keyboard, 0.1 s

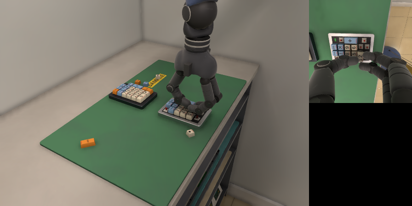R 100 409 591, 0 100 0, 83 0 -56, 4, tips 0 -16 159, 15 15 161, -15 6 158. Base. Camera 458, -1 55 83, 100 1 0

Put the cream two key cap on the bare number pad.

> d1 f2 s1 q1 x4
